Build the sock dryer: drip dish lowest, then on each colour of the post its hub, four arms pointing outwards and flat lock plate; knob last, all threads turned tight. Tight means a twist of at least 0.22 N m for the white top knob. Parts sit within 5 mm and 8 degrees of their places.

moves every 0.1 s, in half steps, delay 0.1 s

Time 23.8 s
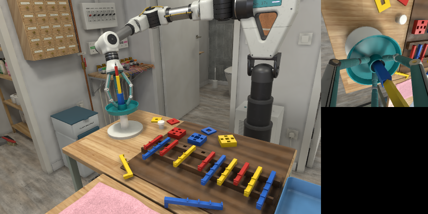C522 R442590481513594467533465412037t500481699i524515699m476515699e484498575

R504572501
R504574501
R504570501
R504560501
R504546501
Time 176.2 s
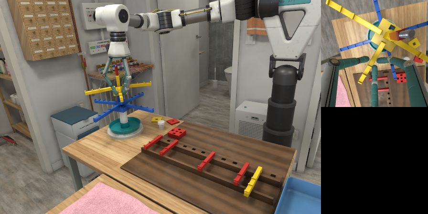C522 R449567462493600499597507523024t500475699i514508698m488508698e498504540

Rt500499500
Ri503502500m497501500
R504482501499498502500
R504464501
R506444499500490500500
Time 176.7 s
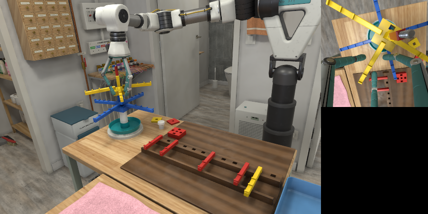C522 R449567462493600499597507523050t500469699i527515699m473515699e498504540

R509432495500482500500
R526442480501470498500
R548460461500464500500
R578482439501454498500
R600492418501444498500
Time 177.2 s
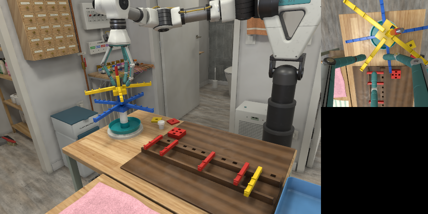C522 R452556459493600498593507537050t500469699i527516699m473515699e498501538

R615498405501436498500
R623502398501434498500
R623510398501434498500
R625520400501432498500e500514426
R621532401501432498500
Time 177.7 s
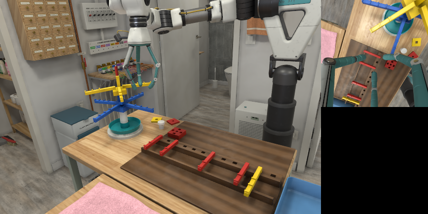C522 R475556439495600496568506574050t500469699i527516699m473515699e497503527

R619544403501432498500
R615554405501432498500
R613564408501432498500
R612568410501432498500
R610570411501434498500
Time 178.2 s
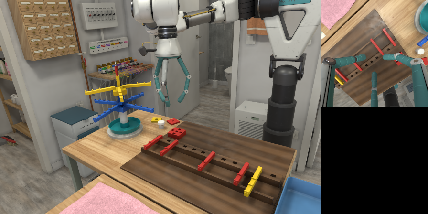C522 R502568417499600496518504598050t500469699i527516699m473515699e500510505

R610572411501434498500
R609574410500434500500
R609574410502434501500
R609572410502434501500
R612572410502432501500
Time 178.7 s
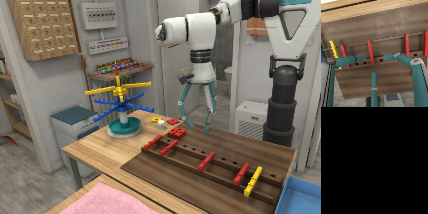C522 R523582399501600498474502596050t500469699i527516699m473515699e506516488

R610574411500432500500
R605570415500436500500
R597564421499442502500
R579550435499452502500
R559536454499466502500
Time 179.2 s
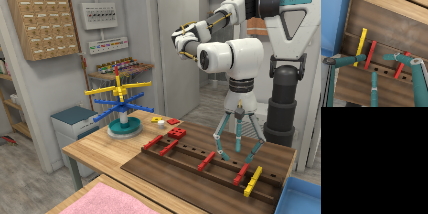C522 R546598381501600500432501573050t500469699i527516699m473515699e521522466

R535520474499480502500
hold
R507500498
hold
hold
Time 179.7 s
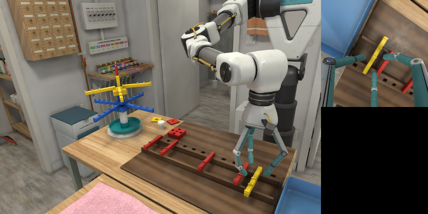C522 R553603374500600500421500561050t500469699i527516699m473515699e527523460

R501516498498500499500t500503500i497498500m503499500
R501532498t500504500i496498500m504498500
R500544500t500504500
R501540498t500504500i496498500m503498500
R501526498t500504500i496498500m503498500
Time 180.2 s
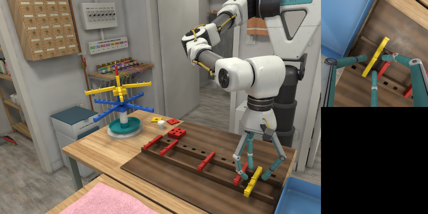C522 R553607374501600499421501561042t500472699i524514699m476514699e528525460

R503512500500500500500t500504500m503498500
Rt500504500i497498500m503498500
Rt500504500i497498500m503498500
Rt500504500i497498500m503498500
Rt500504500i497498500m503499500
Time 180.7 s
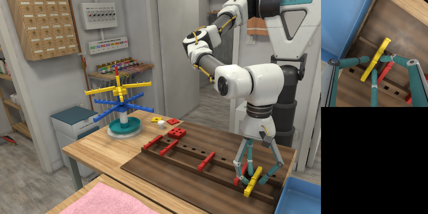C522 R553611374501600499421501561031t500479699i519511699m480511699e529527460

Rt500504500i497498500m503499500
Rt500504500i497498500m503499500
Rt500504500i497498500m503498500
Rt500504500i497498500m503498500
Rt500499500i496498500
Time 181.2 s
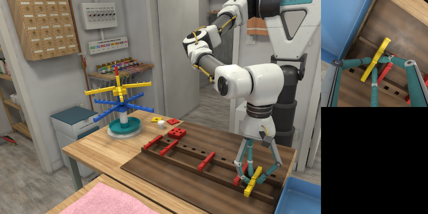C522 R553611374501600499421501561019t500485699i514508699m485509699e529527460

Rt500499500i501500500m503498500
Rm503498500
Rm503498500
Rm504498500
Rt500505498i494497498m505497498
Rt500516494i481489492m517490492
Rt500525490i470483486m527483486
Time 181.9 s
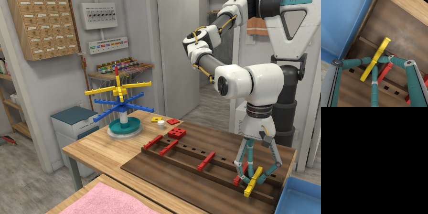C522 R553611374501600499421501561017t500484699i514508699m490507699e529527460

Rt500526489i471482485m529481484
R503496502t500526489i476483487m525482486
R503482502t500526490i476483487
R502462501
R503434500500504500500
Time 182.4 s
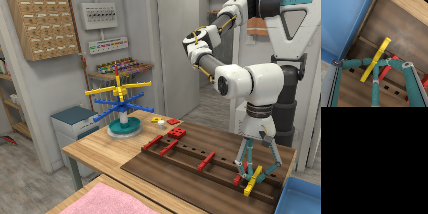C522 R553611374501600499421501561006t500487698i504506696m496506697e529526460

R500416503500510500500
R490414515500520500500
R477426535500528500500
R454436565501536498500
R437442590501542498500
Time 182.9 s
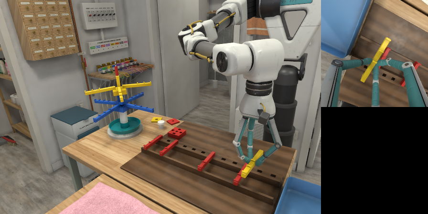C522 R551596376501600499427501568006t500487698i504506696m496506697e524520462

R420442608501546498500
R415442614500548500500
R415442619500550500500
R416440617501550498500
R415440619501550498500
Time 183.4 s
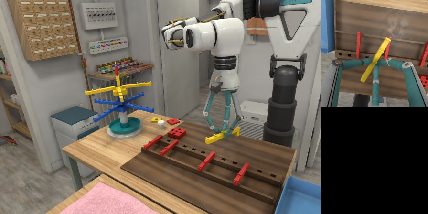C522 R533582400501600498457503590006t500487698i504506696m496506697e505515490

R416440617501550498500
R415442619501550498500
R416440617501550498500
R416442617503550500500
R416440617502550501500
